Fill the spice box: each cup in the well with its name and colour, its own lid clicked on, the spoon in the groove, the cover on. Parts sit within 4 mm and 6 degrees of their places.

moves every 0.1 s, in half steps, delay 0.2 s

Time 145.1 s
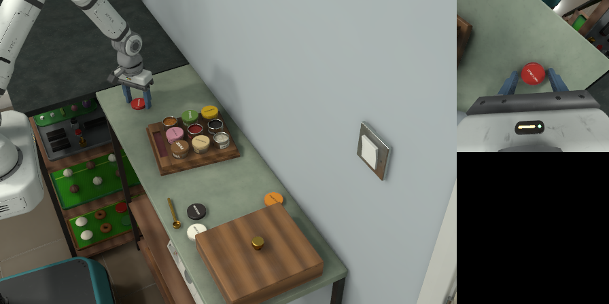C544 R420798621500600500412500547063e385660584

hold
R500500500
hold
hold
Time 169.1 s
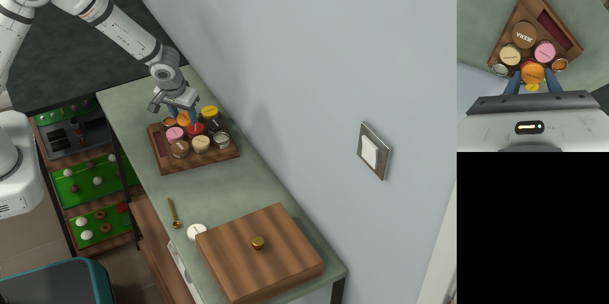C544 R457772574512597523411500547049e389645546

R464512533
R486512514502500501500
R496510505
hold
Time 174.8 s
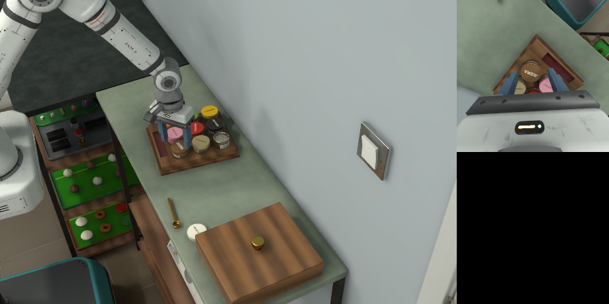C544 R456781549500600500411500545063e397650540

R526500383498498499500
R528500384497498500500
R529500383497498500500
R529500383
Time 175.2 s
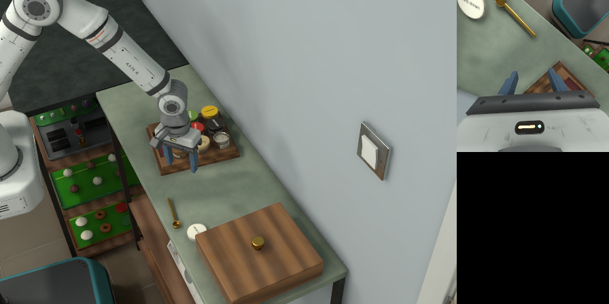C544 R462781526500600500410500544063e400651528

R528502384498498499500
R527506386
R526520393500498500500
R523532406500498500500
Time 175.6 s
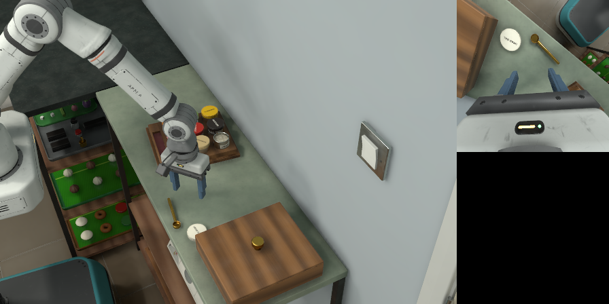C544 R467781502500600500409500542063e403655516

R516540438
R508536468
R502526491
R501516498
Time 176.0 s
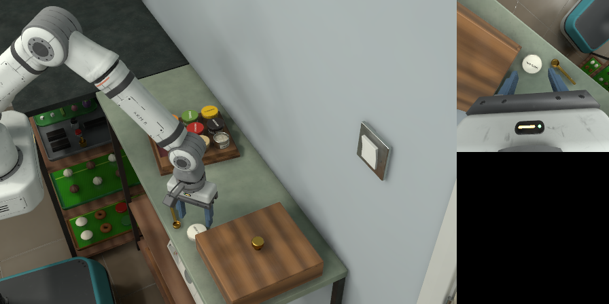C544 R471788489500600501409499542063e408662508

hold
hold
hold
R497518500
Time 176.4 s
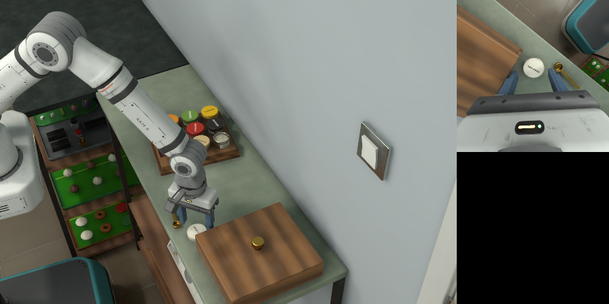C544 R471790488500600500409500542063e409663508

R496534499
R496540499
R498530499
R500518500
hold
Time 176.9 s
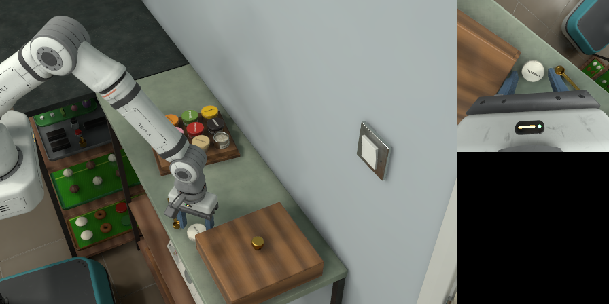C544 R470796488500600500409500542063e411667507

hold
R500498500500500500474
hold
hold
hold
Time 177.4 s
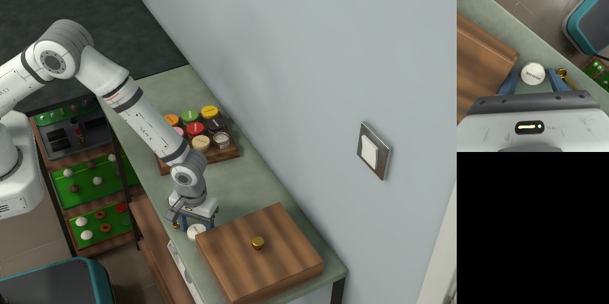C544 R470798488500600500409500542063e412668507

hold
hold
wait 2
R499480502
R499456504
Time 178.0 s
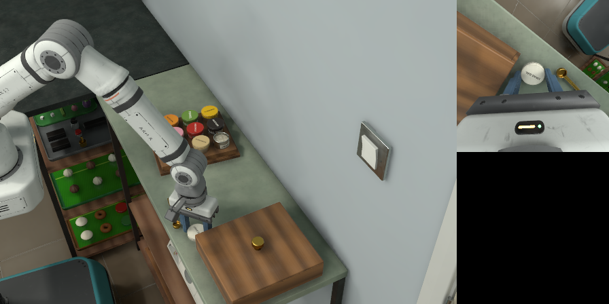C544 R470798488500600500409500542049e412668507

R500428513501500498500
R503414522504500498500
R507414539504500498500
R511426554506502499500
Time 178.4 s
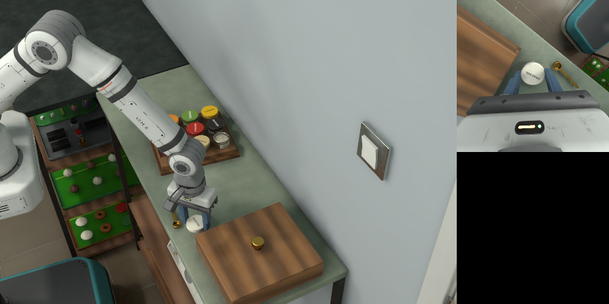C544 R471785491501600501409500542049e406660509

R514446572506502499500
R519462586507502498500
R519480599505502497500
R521492609505502497500
